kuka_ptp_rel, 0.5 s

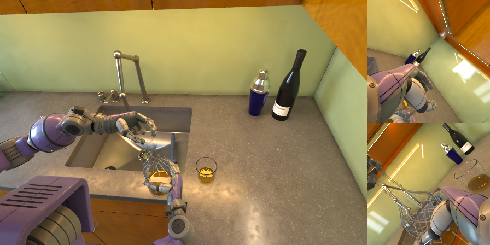R joints -15 12 37 116 105 -49 9, 346 -299 1014, 52 85 -9, 86 -52 1, 96, tips 17 -9 123, 21 106 124, 5 100 126, -12 101 122. L joints 75 3 -64 101 62 -38 84, 344 -299 1221, -52 -82 -23, -85 53 4, 29, tips 15 -23 124, 23 -65 125, 5 -68 125, -10 -43 56. Torso joints 508. Camera -63 -486 1690, 70 12 -70, 11 -99 -6

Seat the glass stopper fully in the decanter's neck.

R: GRIP(81.7)
R: SET_thumb({thumb_x -1.2, thumb_y -0.1, thumb_z 0.0})
R: SET_ring({ring_x 1.2, ring_y 0.8, ring_z -0.8})
L: PTP_REL {A1 -1.00, A2 0.18, A3 -0.60, A4 -0.37, A5 -0.11, A6 0.87, A7 -1.03}
L: GRIP(14.4)
